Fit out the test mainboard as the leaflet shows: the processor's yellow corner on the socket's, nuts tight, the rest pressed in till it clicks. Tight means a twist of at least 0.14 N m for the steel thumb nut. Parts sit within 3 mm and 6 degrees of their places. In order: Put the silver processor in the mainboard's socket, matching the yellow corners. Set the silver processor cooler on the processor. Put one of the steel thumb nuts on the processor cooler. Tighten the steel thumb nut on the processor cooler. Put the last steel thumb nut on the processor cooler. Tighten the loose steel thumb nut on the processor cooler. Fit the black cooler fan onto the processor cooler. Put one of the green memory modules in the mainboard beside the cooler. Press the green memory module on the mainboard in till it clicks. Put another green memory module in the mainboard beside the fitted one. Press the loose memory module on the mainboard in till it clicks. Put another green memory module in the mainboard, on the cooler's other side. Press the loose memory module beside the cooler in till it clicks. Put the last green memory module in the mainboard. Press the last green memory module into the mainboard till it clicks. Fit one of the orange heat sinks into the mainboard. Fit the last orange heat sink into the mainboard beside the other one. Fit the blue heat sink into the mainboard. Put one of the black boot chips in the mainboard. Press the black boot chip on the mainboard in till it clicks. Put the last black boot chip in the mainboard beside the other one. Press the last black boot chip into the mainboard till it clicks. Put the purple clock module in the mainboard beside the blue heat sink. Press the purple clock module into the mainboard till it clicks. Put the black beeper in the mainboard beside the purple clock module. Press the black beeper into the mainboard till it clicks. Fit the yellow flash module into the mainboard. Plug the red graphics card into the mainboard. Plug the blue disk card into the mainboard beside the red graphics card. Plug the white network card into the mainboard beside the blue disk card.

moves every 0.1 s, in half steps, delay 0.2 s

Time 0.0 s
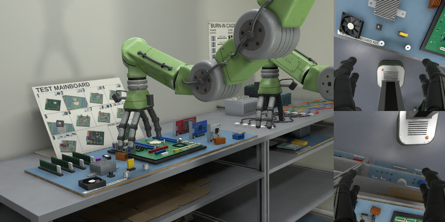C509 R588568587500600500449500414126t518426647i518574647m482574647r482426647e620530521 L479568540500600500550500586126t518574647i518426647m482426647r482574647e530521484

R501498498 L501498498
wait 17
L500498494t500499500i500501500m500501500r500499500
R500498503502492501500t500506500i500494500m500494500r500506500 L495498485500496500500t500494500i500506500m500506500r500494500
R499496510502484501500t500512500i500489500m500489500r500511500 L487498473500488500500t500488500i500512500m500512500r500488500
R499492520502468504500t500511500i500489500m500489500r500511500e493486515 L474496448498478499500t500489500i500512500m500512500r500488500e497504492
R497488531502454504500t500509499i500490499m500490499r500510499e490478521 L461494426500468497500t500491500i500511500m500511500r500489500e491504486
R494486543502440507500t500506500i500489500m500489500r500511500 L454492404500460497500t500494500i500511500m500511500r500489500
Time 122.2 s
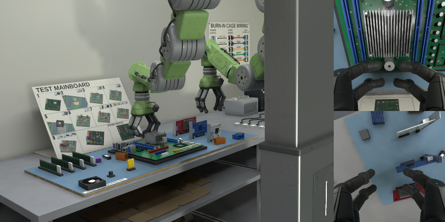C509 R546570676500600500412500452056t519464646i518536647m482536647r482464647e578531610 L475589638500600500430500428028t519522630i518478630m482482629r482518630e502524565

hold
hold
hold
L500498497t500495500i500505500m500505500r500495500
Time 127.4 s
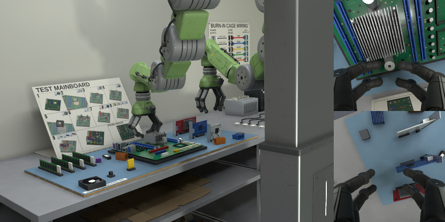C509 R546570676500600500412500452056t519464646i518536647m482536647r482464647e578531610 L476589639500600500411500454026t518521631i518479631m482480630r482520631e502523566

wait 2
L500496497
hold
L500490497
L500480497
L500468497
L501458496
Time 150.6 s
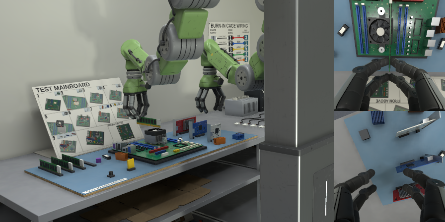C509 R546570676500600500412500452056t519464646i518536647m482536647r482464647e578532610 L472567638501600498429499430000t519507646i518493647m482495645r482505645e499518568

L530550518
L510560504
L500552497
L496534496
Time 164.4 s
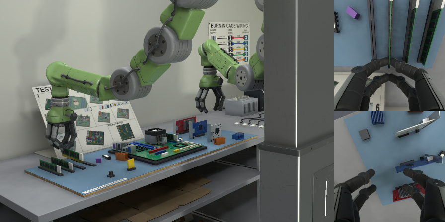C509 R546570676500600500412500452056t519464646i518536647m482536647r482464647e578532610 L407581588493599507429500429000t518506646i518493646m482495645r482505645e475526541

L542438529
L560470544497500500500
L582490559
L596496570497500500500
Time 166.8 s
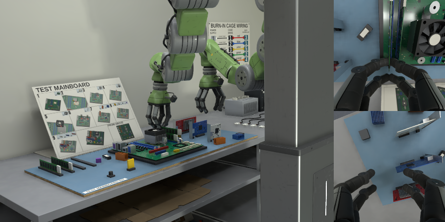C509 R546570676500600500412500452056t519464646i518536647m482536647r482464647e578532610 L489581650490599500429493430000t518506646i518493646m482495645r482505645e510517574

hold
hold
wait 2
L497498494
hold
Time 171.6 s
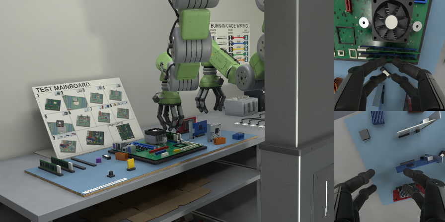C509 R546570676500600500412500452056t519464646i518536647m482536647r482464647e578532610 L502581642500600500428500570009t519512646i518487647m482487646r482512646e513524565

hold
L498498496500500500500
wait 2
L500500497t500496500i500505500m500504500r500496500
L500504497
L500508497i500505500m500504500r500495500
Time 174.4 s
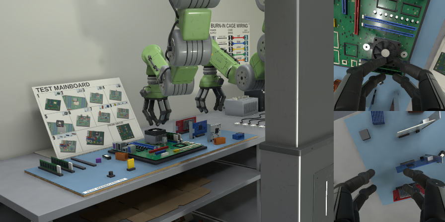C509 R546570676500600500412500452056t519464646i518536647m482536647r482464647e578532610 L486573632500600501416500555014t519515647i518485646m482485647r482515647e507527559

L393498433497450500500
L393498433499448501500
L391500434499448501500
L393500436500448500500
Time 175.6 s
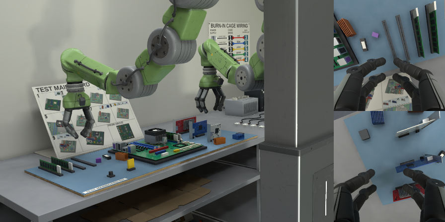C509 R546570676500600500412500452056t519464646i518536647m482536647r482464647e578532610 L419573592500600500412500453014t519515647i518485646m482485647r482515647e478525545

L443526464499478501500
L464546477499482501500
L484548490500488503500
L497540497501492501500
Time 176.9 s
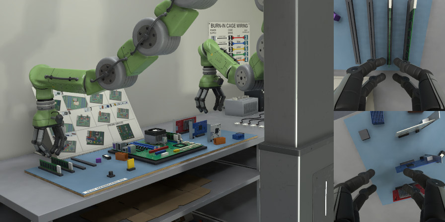C509 R546570676500600500412500452056t519464646i518536647m482536647r482464647e578532610 L399585581501600500429501430014t519515647i518485646m482485647r482515647e465518542

L503514500500498503500
L501514499
L503510497
L503504497500500500500
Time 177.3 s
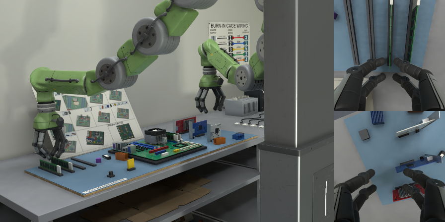C509 R546570676500600500412500452056t519464646i518536647m482536647r482464647e578532610 L399588581500600500429500429014t519515647i518485646m482485647r482515647e465518542

hold
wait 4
L506498500
hold
hold
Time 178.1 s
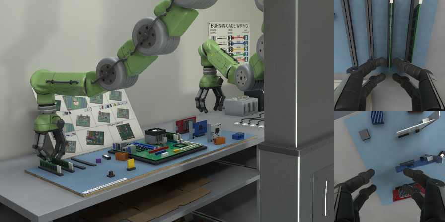C509 R546570676500600500412500452056t519464646i518536647m482536647r482464647e578532610 L399590581500600500429500429014t519515647i518485646m482485647r482515647e466518542

hold
Lt500495500i500504500m500505500r500495500
hold
Lt500495500i500504500m500505500r500494500
Lt500495500i500504500m500505500r500494500
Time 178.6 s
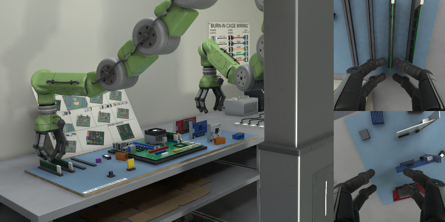C509 R546570676500600500412500452056t519464646i518536647m482536647r482464647e578532610 L399590581500600500429500429013t519514647i518486646m482486647r482514647e466518542

Lt500495500i500504500m500505500r500494500
Lt500499500i500504500m500505500
Li500505500
Lt500494498i500506498m500507497r500493497
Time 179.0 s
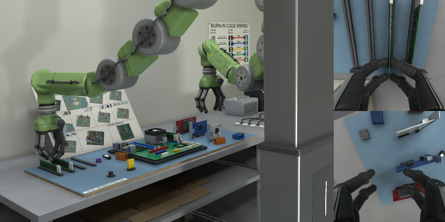C509 R546570676500600500412500452056t519464646i518536647m482536647r482464647e578532610 L399590581500600500429500429002t519509647i518490646m482492647r482507647e466518542

L501496499t500486494i500514493m500516492r500483491
L501492499t500480490i500522487m500524486r500475485
L501486499t500481489i500524485m500525484r500474484
L503478500t500481490i500525486m500525485
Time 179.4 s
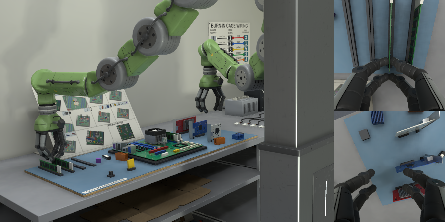C509 R546570676500600500412500452056t519464646i518536647m482536647r482464647e578532610 L399589581500600500429500429000t519508647i518492647m482494647r482506647e466518542

L510462504r500474485
L523446511i500525486
L544440526
L573446548
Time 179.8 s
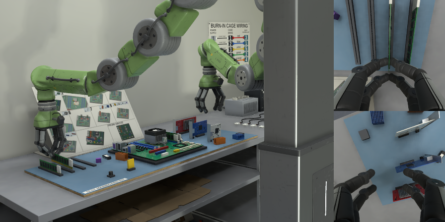C509 R546570676500600500412500452056t519464646i518536647m482536647r482464647e578532610 L399585582500600500429500429000t519506646i518492646m482495646r482505646e467519542

L596464565
L608480573497502497500
L609490574
L610496576
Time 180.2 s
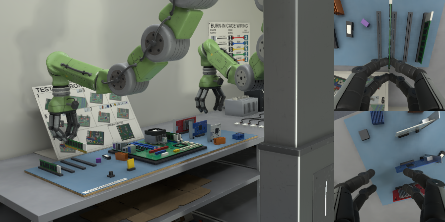C509 R546570676500600500412500452056t519464646i518536647m482536647r482464647e578532610 L412575590499600500429499429000t519506646i518493646m482495646r482505646e475523544

L612500574500500497500
L610500573
L609500571500500497500
L609504571
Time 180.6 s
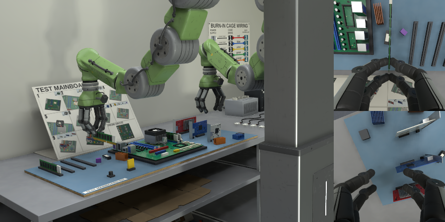C509 R546570676500600500412500452056t519464646i518536647m482536647r482464647e578532610 L435574606500600499429499430000t519506646i518493646m482495646r482505646e486527550

L602510567500500497500
L589518560
L569524547
L543530527
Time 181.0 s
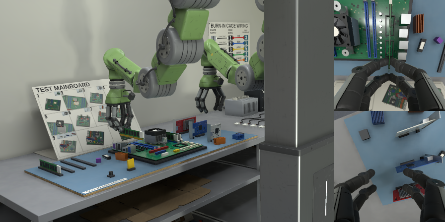C509 R546570676500600500412500452056t519464646i518536647m482536647r482464647e578532610 L457575621501600498429499430000t519506646i518493646m482495646r482505646e495527556

L520526511
L506518500
L501508496
L498502496
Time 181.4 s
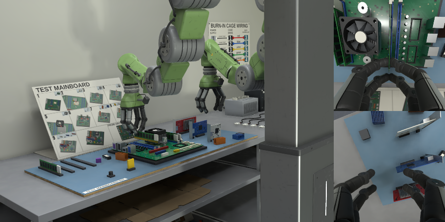C509 R546570676500600500412500452056t519464646i518536647m482536647r482464647e578532610 L467581629501600498429499430000t519506646i518493646m482495646r482505646e498527560

hold
hold
hold
hold
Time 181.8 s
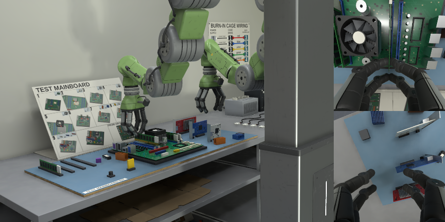C509 R546570676500600500412500452056t519464646i518536647m482536647r482464647e578532610 L467582629501600499429500430000t519506646i518493646m482495646r482505646e499527559

hold
L498498496
hold
L498498496
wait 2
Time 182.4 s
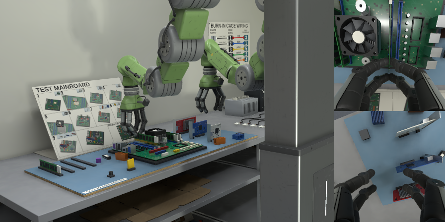C509 R546570676500600500412500452056t519464646i518536647m482536647r482464647e578532610 L467582628501600499429500430000t519506646i518493646m482495646r482505646e499527559

L500498497499502499500t500482491i500526485
L498500496500502497500
L498502496
L500506494
L500508497
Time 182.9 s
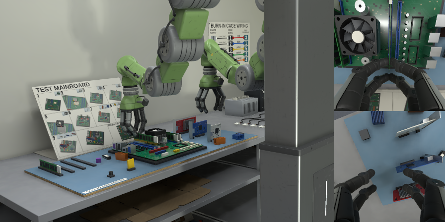C509 R546570676500600500412500452056t519464646i518536647m482536647r482464647e578532610 L467582628503600498428501430000t519506647i518493646m482495646r482505646e498527560

L500510497
L500510497
L501508496
hold
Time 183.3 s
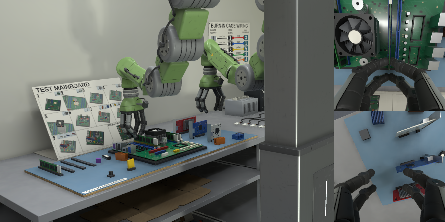C509 R546570676500600500412500452056t519464646i518536647m482536647r482464647e578532610 L466584628503600498428501430000t519506647i518493646m482495646r482505646e498527559

hold
hold
Lt500491496i500514494m500513494r500486494
Lt500501500i500501500m500501500r500499500
Li500499500m500499500r500501500
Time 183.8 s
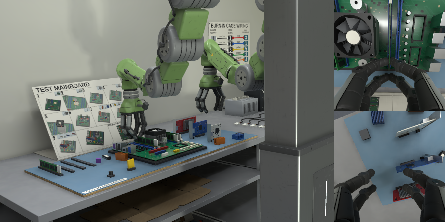C509 R546570676500600500412500452056t519464646i518536647m482536647r482464647e578532610 L467585628503600499428501430000t519506647i518493646m482495646r482505646e498527559

Lt500501500i500498500m500499500r500501500
Lt500501499i500498499m500499499r500502499
Lt500502499i500498499m500498499r500502499
Lt500505500i500495500m500495500r500505500
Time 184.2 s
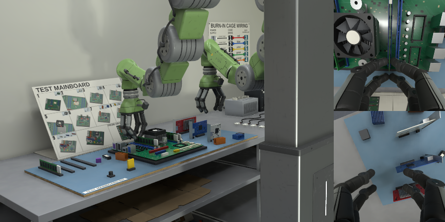C509 R546570676500600500412500452056t519464646i518536647m482536647r482464647e578532610 L467585628503600499428501430003t519509647i518490647m482492647r482507647e498527559

Lt500504500i500496500r500505500
Lt500502500i500499500
hold
L500496497i500501500m500499500
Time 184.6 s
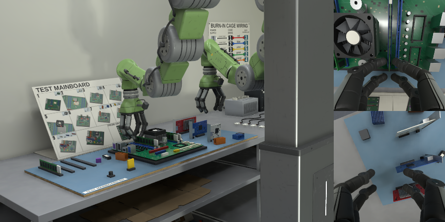C509 R546570676500600500412500452056t519464646i518536647m482536647r482464647e578532610 L467585628503600499428501430011t519513647i518486646m482488647r482512647e498527559

L500494497
L500488497
L500480497500502500500
L503474494500514500500
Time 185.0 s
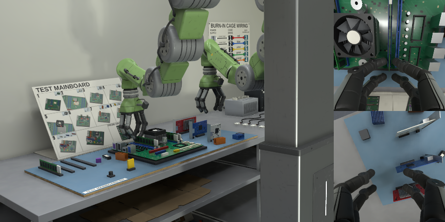C509 R546570676500600500412500452056t519464646i518536647m482536647r482464647e578532610 L467585628503600499428501430010t519513647i518487646m482487647r482513646e498527559

L505472489500532500500
L508476483501554501500
L514482474501574501500
L518488470501584501500
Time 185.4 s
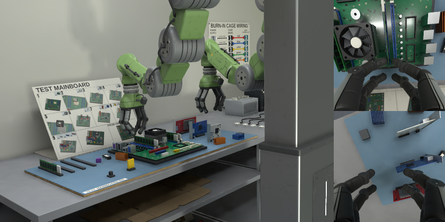C509 R546570676500600500412500452056t519464646i518536647m482536647r482464647e578532610 L467580627502600499418501442010t519513647i518487646m482487647r482513646e498527559

L516492469500588500500
L516496469500588500500
L515500470500590500500
L515502470501586501500
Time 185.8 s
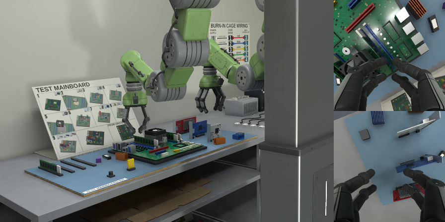C509 R546570676500600500412500452056t519464646i518536647m482536647r482464647e578532610 L470578622501600499400501498010t519513647i518487646m482487647r482513646e501530554

L518504470500580500500e514516474
L515508473500568500500e512516476
L511510480500550500500e508510483
L507510487500532500500e505506489
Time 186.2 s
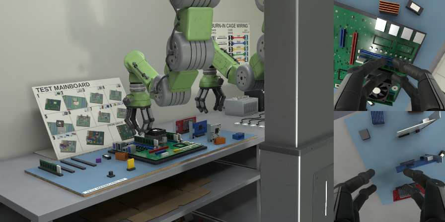C509 R546570676500600500412500452056t519464646i518536647m482536647r482464647e578532610 L474578616500600500416500555010t519513647i518487646m482487647r482513646e504533548

L504508493500518500500
L501506496500508500500
hold
hold
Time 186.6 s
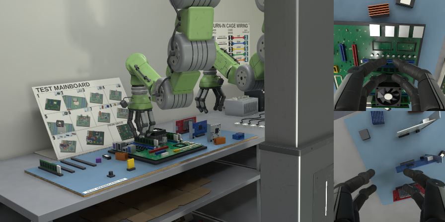C509 R546570676500600500412500452056t519464646i518536647m482536647r482464647e578532610 L475580614499600500430500571010t519513647i518487646m482487647r482513646e506535545

hold
L501500496t500495500i500504500m500505500r500495500
L501504496
L501510496t500495500i500504500m500505500r500495500
L501512496t500495500i500504500m500505500r500495500
L500516494t500496500i500504500m500504500r500495500
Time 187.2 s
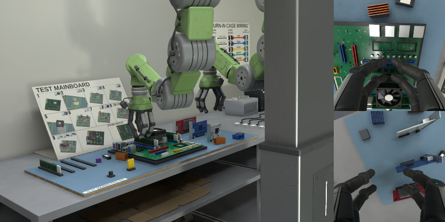C509 R546570676500600500412500452056t519464646i518536647m482536647r482464647e578532610 L475581614500600500430500571004t519509647i518490646m482490647r482510647e506535545

L498520493i500504500
L500526492499500499500t500497498i500505498m500504498r500495498
L500528492t500495498i500506498m500506498r500494498
L501528490
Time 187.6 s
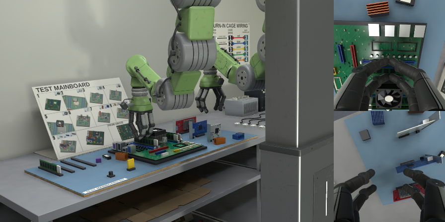C509 R547570675500600500412500452056t519464646i518536647m482536647r482464647e578532610 L475582614500600501430499571000t519506647i518492647m482493646r482506647e506536544

Li500505498m500506499
Lr500495499
Lt500496498
L503524491
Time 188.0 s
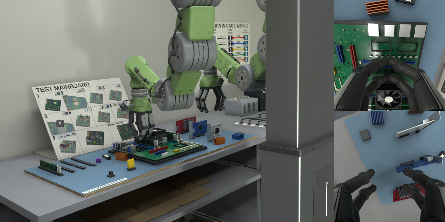C509 R547570676500600500412500452056t519464646i518536647m482536647r482464647e578532610 L475582614500600502430498571000t519505647i518493647m482493645r482506646e506536544

L501514493t500500499i500502499m500502500r500499500
L500500497t500506500i500496500m500496501r500505501
L498488496t500510500i500492500m500492501r500509501
L493478493499496501500m500491501r500509501
L473472482500488500500i500495500m500495500
L447472469500478500500t500501500m500498500
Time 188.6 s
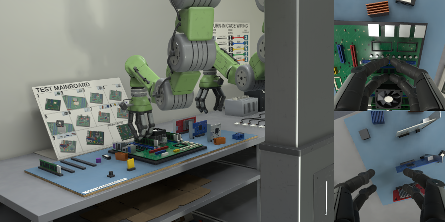C509 R546570676500600500412500452056t519464646i518536647m482536647r482464647e578532610 L474582614500600500430500571005t519510647i518490647m482490646r482509646e506535545

L417478456501466499500
L400486448501454499500
L391494446501444499500
L389496446503438500500
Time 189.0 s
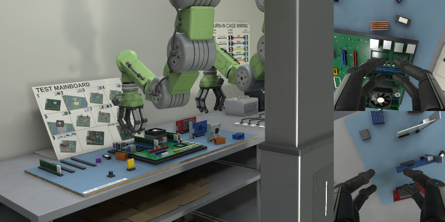C509 R547570676500600500412500452056t519464646i518536647m482536647r482464647e578532610 L464576608501600501420500560014t519515647i518485647m482485646r482515647e502534543

L390498444504434498500
L393498444504432501500
L393500444504432501500
L393498444504430501500
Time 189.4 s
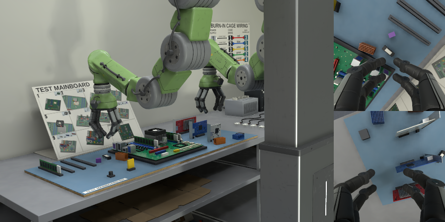C509 R546570676500600500412500452056t519464646i518536647m482536647r482464647e578532610 L441576598501600504402501521014t519515647i518485647m482485646r482515647e492533541

L393498444504432501500
L394500446503434503500
L393504447504440504500
L397510448503446506500
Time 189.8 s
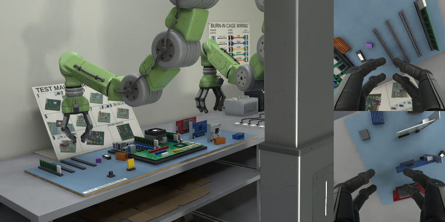C509 R546570676500600500412500452056t519464646i518536647m482536647r482464647e578532610 L419576587499600507404501472014t519515647i518485647m482485646r482515647e481530538

L411518454502458504500
L431526465502468504500
L460530478502480504500
L481528490500490503500
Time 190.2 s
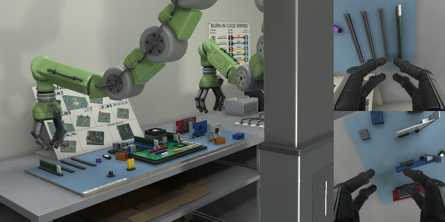C509 R546570676500600500412500452056t519464646i518536647m482536647r482464647e578532610 L397578576495600507422501437014t519515647i518485647m482485646r482515647e469524536

L497520497
L503510500
L504506498501500501500
L503500500
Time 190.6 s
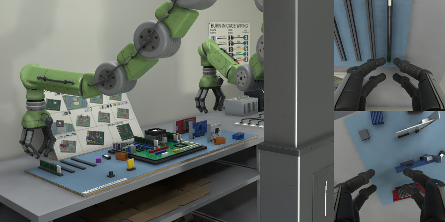C509 R546570676500600500412500452056t519464646i518536647m482536647r482464647e578532610 L391584573494600507429500430014t519515647i518485647m482485646r482515647e465521536

hold
hold
hold
hold
hold
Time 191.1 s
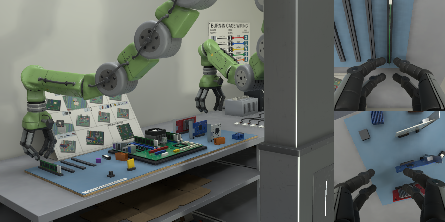C509 R546570676500600500412500452056t519464646i518536647m482536647r482464647e578532610 L391585573493599507429500430014t519515647i518485647m482485646r482515647e466522536

L506498500
hold
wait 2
L501506499
L501514499500498500500
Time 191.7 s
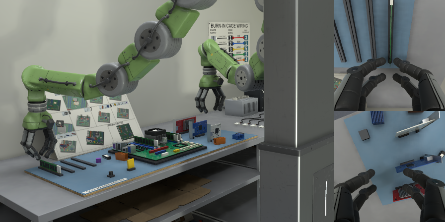C509 R546570676500600500412500452056t519464646i518536647m482536647r482464647e578532610 L392585574493599507429500430014t519515647i518485647m482485646r482515647e466522536

L500518497
L500514497
L501508499
L503504500
